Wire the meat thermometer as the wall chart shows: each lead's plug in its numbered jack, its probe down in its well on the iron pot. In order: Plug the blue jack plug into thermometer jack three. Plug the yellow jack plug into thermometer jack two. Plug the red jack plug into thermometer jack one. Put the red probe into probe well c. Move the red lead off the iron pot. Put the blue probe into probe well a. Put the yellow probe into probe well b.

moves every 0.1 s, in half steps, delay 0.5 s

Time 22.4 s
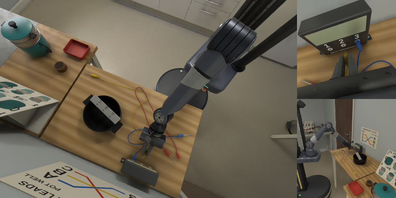C572 R507678234470565430408500539011e563575315

R496498490500498500500
R491498479
R492498482500498500500
R496496490
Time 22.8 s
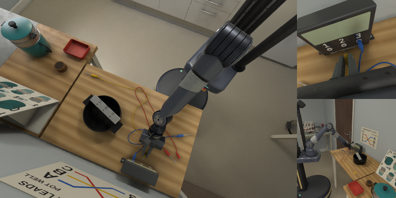C572 R507679234470565430408500539010e562576315

R497496492
R497498492
hold
hold
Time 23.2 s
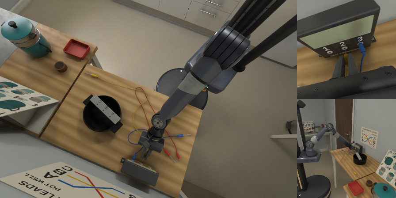C572 R505679230471565430407500538010e562578313

hold
hold
R497498492
R493498484
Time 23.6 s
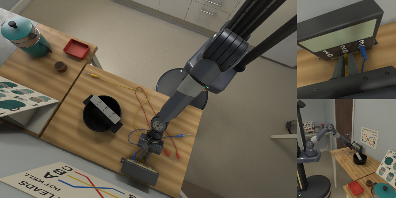C572 R505679229471565430407500538010e561579313

R491498479
R491498479
R491498479
hold
R497498492
